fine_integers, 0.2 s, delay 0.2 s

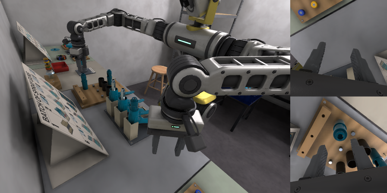R 467 -396 145, 0 0 -100, -68 -73 0, 44. L 469 290 184, 0 0 -100, 76 -65 0, 48. Base. Camera 672 426 497, -54 -63 -56, -80 60 8
46723,-39596,14522,-29191,11565,55,4440,46853,28979,18365,28500,13190,-36,4769,0,0,0

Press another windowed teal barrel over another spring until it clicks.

46859,-40503,13320,-29229,11564,-4,4440,46851,29000,18362,28507,13193,-41,4769,-22,-2,1
